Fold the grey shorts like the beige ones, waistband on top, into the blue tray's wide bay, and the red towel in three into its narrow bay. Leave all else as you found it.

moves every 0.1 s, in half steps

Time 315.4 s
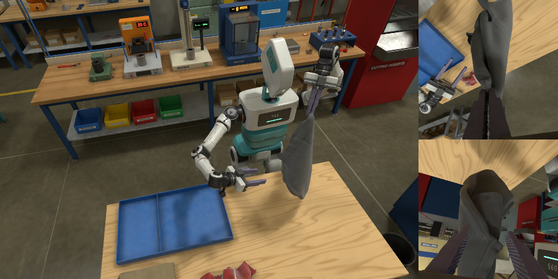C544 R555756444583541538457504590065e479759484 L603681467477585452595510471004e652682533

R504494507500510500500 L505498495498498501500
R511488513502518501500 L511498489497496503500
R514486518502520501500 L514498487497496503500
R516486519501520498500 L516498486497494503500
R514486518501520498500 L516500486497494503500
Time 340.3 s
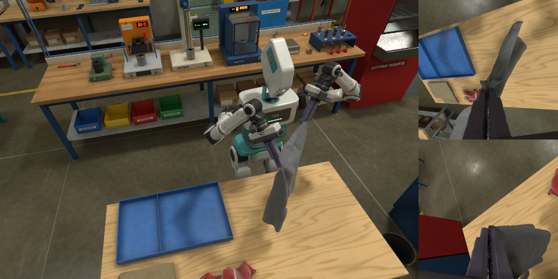C544 R568706419543574448429563531004e499715478 L607706484463587466592540504004e681698532

hold
hold
hold
hold
hold
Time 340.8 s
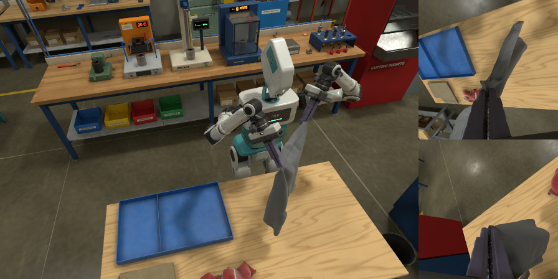C544 R568706419543574448429563531004e499715478 L607706484464587466592540504004e681698532

hold
hold
hold
hold
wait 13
E500496
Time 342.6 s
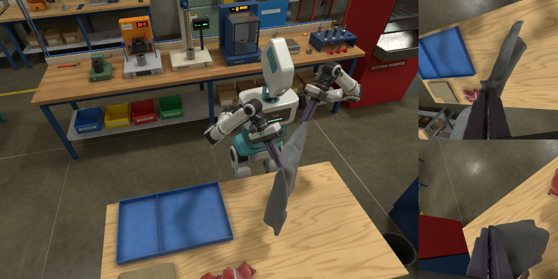C544 R568706419543574448429563531004e499715478 L607706484464587466592540504004e681698532

E500477
E500449
E500425
E500418
E500435
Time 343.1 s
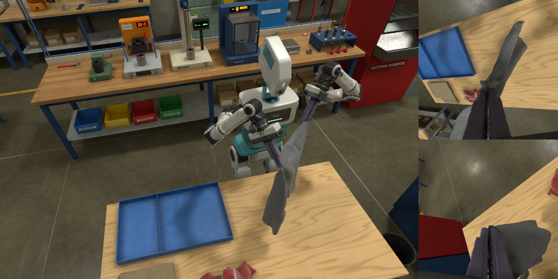C544 R568706419543574448429563531004e499715478 L607706484463587466592540504004e681698532

hold
hold
hold
hold
hold
hold
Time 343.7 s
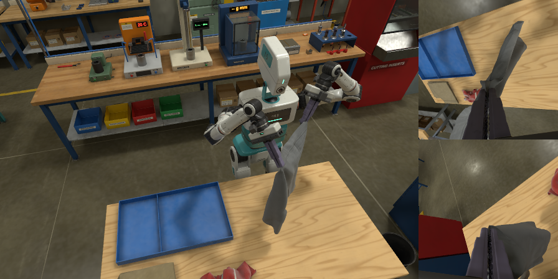C544 R568706419543574448429563531004e499715478 L607706484463587466592540504004e681698532

hold
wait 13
E500510
E500534
E500568
E500599
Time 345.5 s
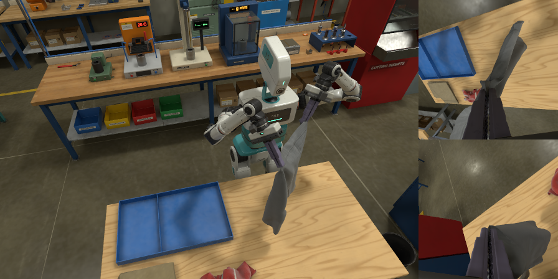C544 R568706419543574448429563531004e499715478 L607706484464587466592540504004e681698532

E500617
E500619
E500602
E500571
hold
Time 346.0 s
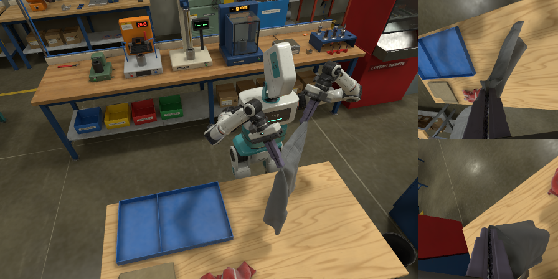C544 R568706419543574448429563531004e499715478 L607706484464587466592540504004e681698532

hold
hold
hold
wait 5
R499500498 L496500501501500502500
R492506483496496505500 L476506498502498509500
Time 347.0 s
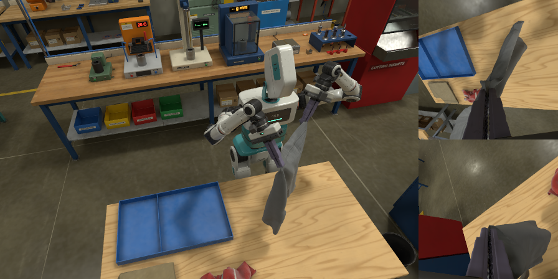C544 R568706418543574448429563531004e499715478 L606706484463587466591541504004e681698532

R486514467493494511500 L454512494505494514500
R484518460493494511500 L444516491506494516500
R483518462491492510500 L442518490505496518500e494510486
R485516465491492512500 L444516491505494520500
R486518467491492512500 L446516493505494518500
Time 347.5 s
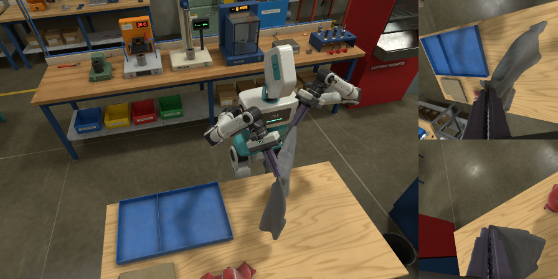C544 R563710409539575446421558522004e499716478 L592710482452582468584553511004e679701528

R488518470492492512500 L446518491505496518500
R484518469492494512500 L447518490505494518500
R485518471491494512500 L449518490505494518500
R487518473491492510500 L449518490505494518500
R488518476491492510500 L449518490505496518500e494516486
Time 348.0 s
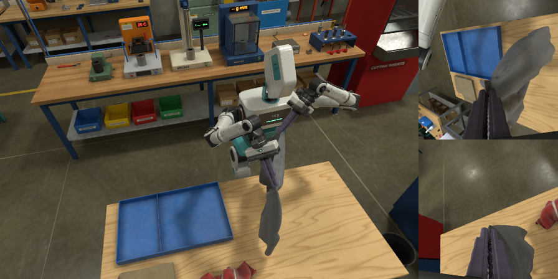C544 R560715401535574443414550512004e499718477 L577716479441575470573565518004e676706522

R487520478492492512500 L449518488507496519500e494516486
R489520480493492511500 L449520488509496519500
R488520482495494509500 L448520486512496518500
R486520482495494509500 L442518484514496516500
R486518482495494509500 L440518484516496517500
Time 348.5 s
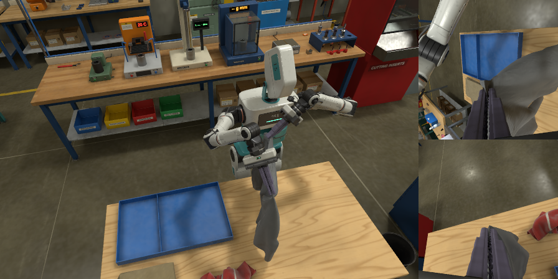C544 R557721395532575442409542504004e498721476 L563721475430567475561574528004e671711516

R486520484494494507500 L440520484516496517500
R488520484494494507500 L442520484514496516500e474518480
R488520484495494509500 L444520485514494518500
R489522487495492509500 L448520486516494519500
R492524490495492509500 L456522488516496517500
